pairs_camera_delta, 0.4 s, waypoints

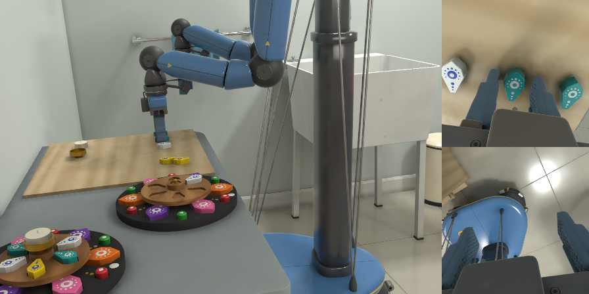R -133 -223 1848, 6 95 30, 14 -30 94, 94. L -177 -34 1424, 6 95 30, -18 -28 94, 37. Base. Camera 1207, -6 -95 -30

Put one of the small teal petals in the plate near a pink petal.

L: position x=+0 y=+0 z=+0 grip=-22 | base forward=+0 left=+0 turn_left=+0.0
